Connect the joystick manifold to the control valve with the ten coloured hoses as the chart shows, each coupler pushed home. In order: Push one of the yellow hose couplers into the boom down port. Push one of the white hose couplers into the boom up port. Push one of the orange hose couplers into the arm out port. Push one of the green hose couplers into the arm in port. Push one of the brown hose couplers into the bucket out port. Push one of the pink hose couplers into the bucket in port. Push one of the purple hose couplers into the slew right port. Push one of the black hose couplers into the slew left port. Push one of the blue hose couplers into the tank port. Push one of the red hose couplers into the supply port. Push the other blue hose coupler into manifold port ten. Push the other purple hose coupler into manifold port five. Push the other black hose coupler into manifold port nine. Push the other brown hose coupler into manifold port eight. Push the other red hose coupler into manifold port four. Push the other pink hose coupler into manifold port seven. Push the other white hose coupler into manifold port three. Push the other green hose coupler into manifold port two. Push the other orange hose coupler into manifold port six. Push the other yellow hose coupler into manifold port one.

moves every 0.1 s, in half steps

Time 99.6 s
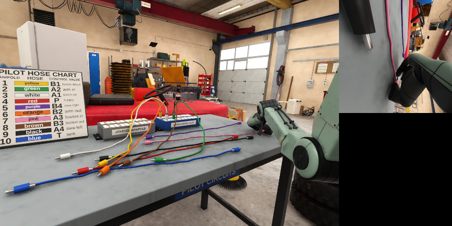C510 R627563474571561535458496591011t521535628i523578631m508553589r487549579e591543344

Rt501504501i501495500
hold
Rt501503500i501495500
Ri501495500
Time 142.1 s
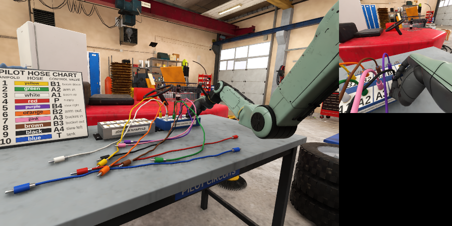C510 R524550489438579503503499600002t523541629i524569631m508554576r486551567e576528374

hold
R500494500
Rt502517491i504484490
Rt500506497i501494497
Rt500499500i500501500
hold
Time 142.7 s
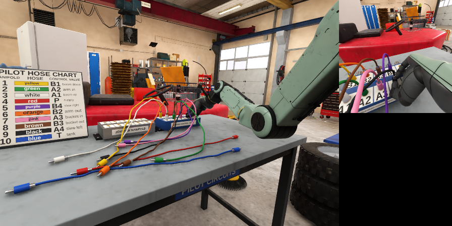C510 R524549489438578503503499600003t522540629i524569631m508554576r486551567e576528374

Rt501499500i500501500
Rt501499500i500501500
Rt501497499i500503499
Rt500493500i499508499m500499504r500499504
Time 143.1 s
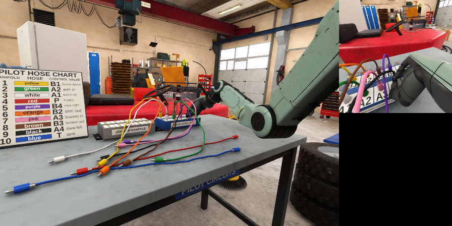C510 R524549489438578503503499600006t523538629i524572631m508554576r486551567e576528375

Rt500495500i499506500m500499507r500498506
Rt499499500m500500507r500499506
Rm500500507r500499507
Rm500500507r500499506
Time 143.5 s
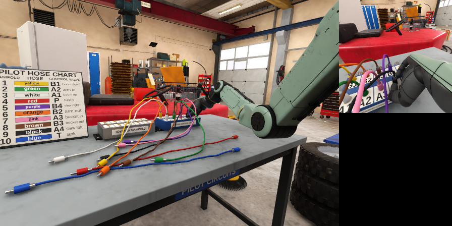C510 R524549489438578503503499600012t522534629i523578631m508553584r486550574e576528375

Rr500499505
hold
hold
Rr500500501
Rm499500501
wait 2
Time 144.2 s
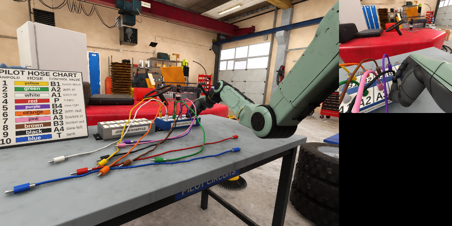C510 R524549489438578503503499600011t522535628i523578631m508553590r487549580e576528375

R504496500
R513490499
R523480499
R534472499
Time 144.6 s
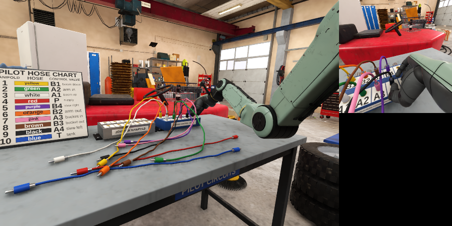C510 R527546489438578503503499600011t522535628i523578631m507553590r487549580e577528375

R543464499
R543464499
R532472499
R522482500
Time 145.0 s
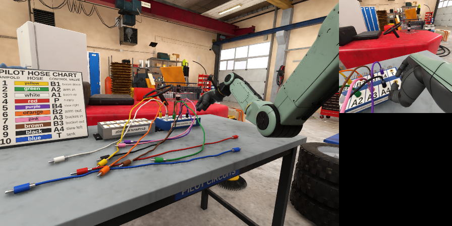C510 R536539488438578503503499600011t522535628i523578631m507553590r487549580e581527376

R511492500
hold
R500500500
hold
R501500497499500498500
R506500482501498493500
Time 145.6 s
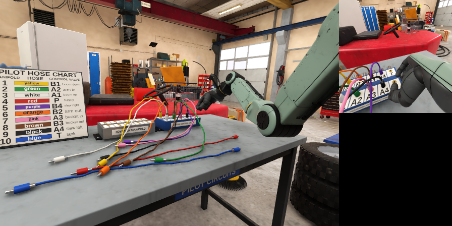C510 R537538488438579503503499600011t522535628i523578631m507553590r487549580e581527376

R511502465502498484500
R520504435503496471500
R529506410504494459500
R532508391506492452500
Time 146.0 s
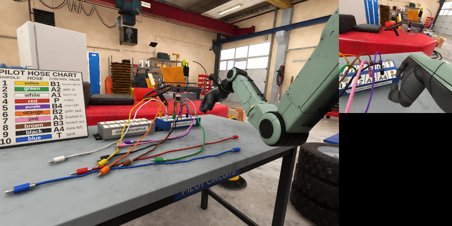C510 R542540475456590504500496600011t522535628i523578631m507553590r487549580e580533367

R535510381503490446500
R538512378503490445500
R538512380505490444500
R538514380505490444500
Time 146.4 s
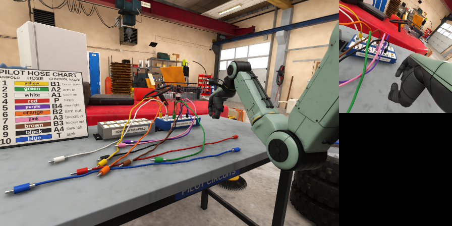C510 R552542448495600508492492599011t522535628i523578631m507553590r487549580e578541349

R538516378502492443500
R538516378502492443500
R538518380503492445500
R537518387503492446500
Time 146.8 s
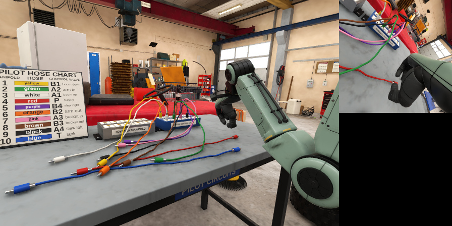C510 R562545422535593513483493598011t522535628i523578631m507553590r487549580e581547326

R533516397502494454500
R525512425500496465500
R517508454501496476500
R509504479499498487500
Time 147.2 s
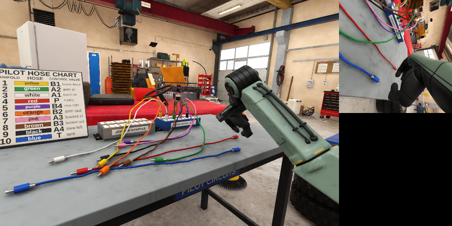C510 R569547405558579518477495597011t522535628i523578631m507553590r487549580e591547310

hold
hold
R495512498501498493500
R489524494503496486500
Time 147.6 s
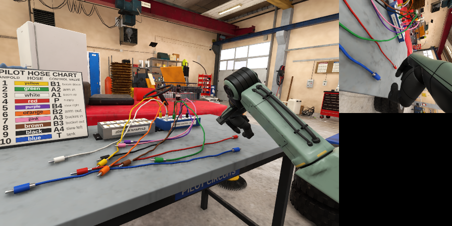C510 R569548404561577518476496597011t522535628i523578631m507553590r487549580e592547309

R482536493506492478500
R477544492508490473500
R482548493508492477500
R488544497505494485500
